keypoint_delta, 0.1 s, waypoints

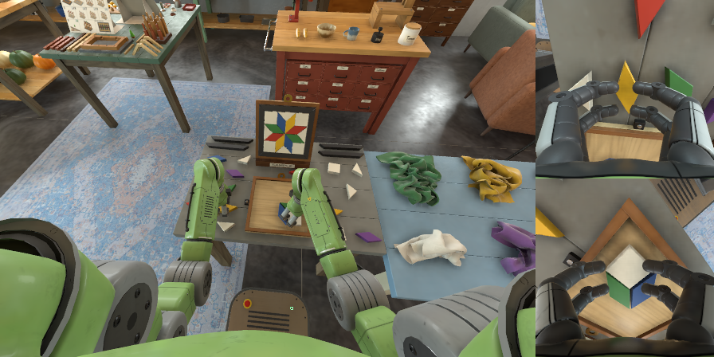R 116 757 327, 0 100 0, -77 0 -64, 45, tips 18 -31 131, 18 30 131, -18 31 130, -18 -30 131. L -183 762 368, 0 100 0, -3 0 100, 16, tips 19 17 131, 18 -15 131, -18 -16 131, -18 16 131. Base. Camera 799, 0 83 56, 100 0 0

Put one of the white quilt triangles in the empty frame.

R534494517501501490500501507t501502500i500497499m500497500r500503499 L500488502498500527502500472t500514501i500484500m500485500r500515500 B500500500
